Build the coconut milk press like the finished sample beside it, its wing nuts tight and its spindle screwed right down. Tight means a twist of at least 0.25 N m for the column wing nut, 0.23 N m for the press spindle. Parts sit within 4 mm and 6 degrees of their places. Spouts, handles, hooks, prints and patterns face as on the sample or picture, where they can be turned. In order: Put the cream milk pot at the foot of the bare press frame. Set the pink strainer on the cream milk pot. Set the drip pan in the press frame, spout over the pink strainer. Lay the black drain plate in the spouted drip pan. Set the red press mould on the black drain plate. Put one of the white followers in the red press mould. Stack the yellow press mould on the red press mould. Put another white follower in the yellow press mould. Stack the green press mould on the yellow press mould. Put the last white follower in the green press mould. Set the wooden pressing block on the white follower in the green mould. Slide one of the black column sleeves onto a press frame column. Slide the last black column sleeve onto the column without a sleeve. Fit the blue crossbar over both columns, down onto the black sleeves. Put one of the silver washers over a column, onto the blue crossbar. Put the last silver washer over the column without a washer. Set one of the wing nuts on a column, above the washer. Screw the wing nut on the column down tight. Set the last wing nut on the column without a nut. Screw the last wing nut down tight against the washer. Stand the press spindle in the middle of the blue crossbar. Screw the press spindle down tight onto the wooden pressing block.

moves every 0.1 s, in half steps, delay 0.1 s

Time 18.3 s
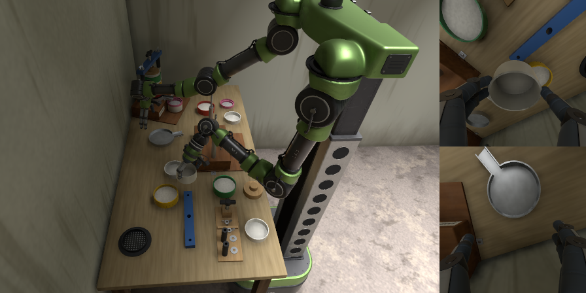C542 R417751574500600500482500402126t500425646i512574647m488574647e497672544 L483740473486598511435499424080t500554646i512459646m488455647e570704429

L622512583500508500500
L619510591500510500500
L614510595498512501500
L608508603498514501500
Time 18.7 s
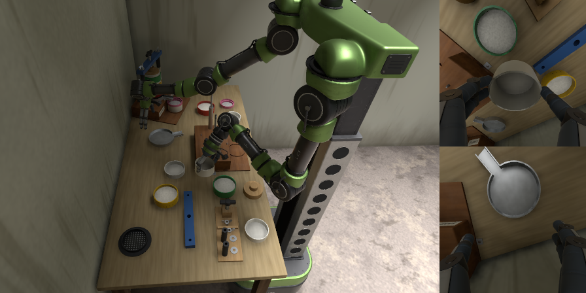C542 R417751574500600500482500402126t500425646i512574647m488574647e496672544 L502742486486598510433498426080t500554646i512459646m488455647e575705427

L603506607498516501500
L597506613498520501500
L592504617498522501500
L584502625496524501500
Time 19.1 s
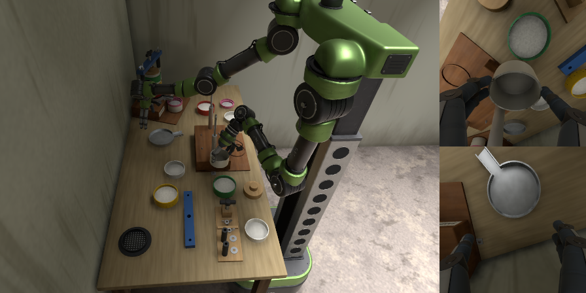C542 R417751574500600500482500402126t500425646i512574647m488574647e496672544 L519743502486598510427496432080t500554646i512459646m488455647e575705431

L577500629497526503500
L572500631497528503500
L568502633496526501500
L564510632498516501500
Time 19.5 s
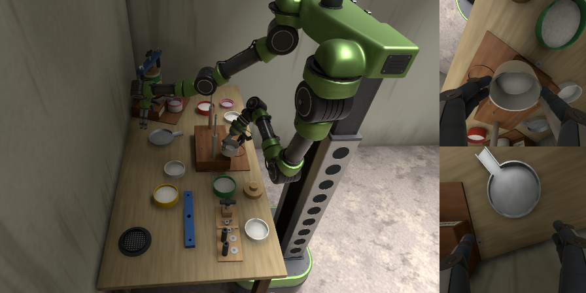C542 R417751574500600500482500402126t500425646i512574647m488574647e496672544 L531744523485598509418493443080t500554646i512459646m488455647e574702444

L558522630500504500500
L550534614504486499500
L536544587506470498500
L520548554508458497500
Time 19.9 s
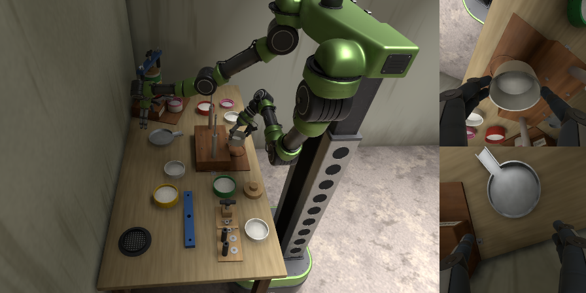C542 R417751574500600500482500402126t500425646i512574647m488574647e496672544 L541747544485599509416492447080t500554646i512459646m488455647e574696462

L508548527507452495500
L498546507507450495500
L492544495507450495500
L490538489508454497500
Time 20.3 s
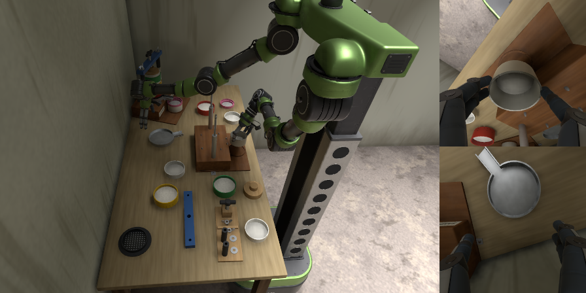C542 R417751574500600500482500402126t500425646i512574647m488574647e496672544 L543755551485599509431496428080t500554646i512459646m488455647e573690473

L491532488506462498500
L495520491504474499500
hold
hold
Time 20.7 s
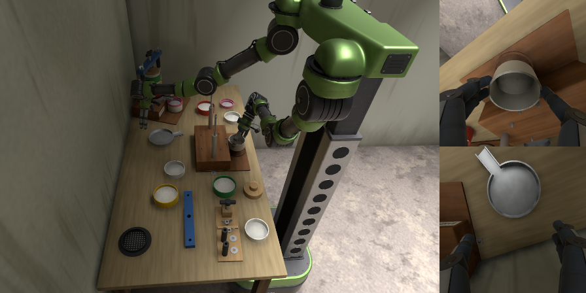C542 R417751574500600500482500402126t500425646i512574647m488574647e496672544 L541761550485598508449499414080t500554646i512459646m488455647e571688476

L500500496
hold
L501498497
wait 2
L507510502
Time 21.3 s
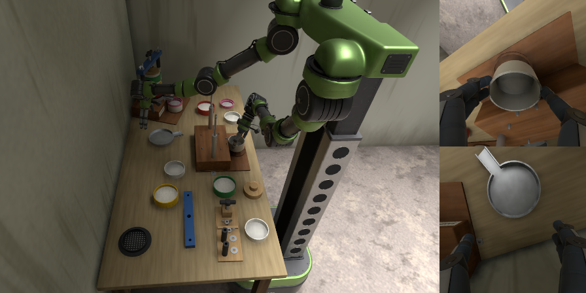C542 R417751574500600500482500402126t500425646i512574647m488574647e496672544 L541762549485598508451500413080t500554646i512459646m488455647e571688476

L512520504503500501500
L512528504
L510528503
L504524500
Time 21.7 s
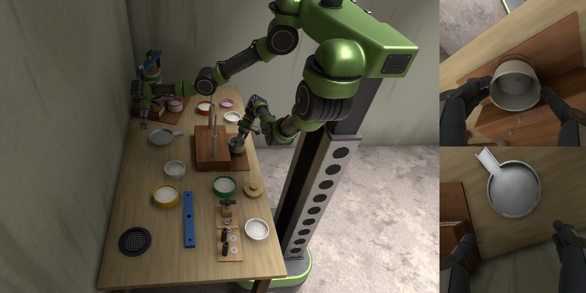C542 R417751574500600500482500402126t500425646i512574647m488574647e496672544 L542765550484598509451500413080t500554646i512459646m488455647e571687477

L504520499
L502516499
L502512499
L502508499
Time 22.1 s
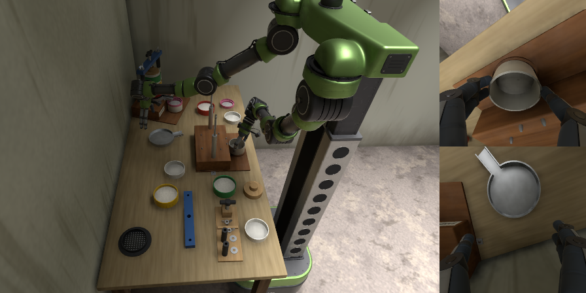C542 R417751574500600500482500402126t500425646i512574647m488574647e496672544 L542768550484598509451500413080t500554646i512459646m488455647e571686479

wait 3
Lt500486500i500512499m500512499
L501500497500502500500t500495500i500504500m500504500
L501498497t500501500i500499500m500499500
L501494497t500502500i500498500m500498500
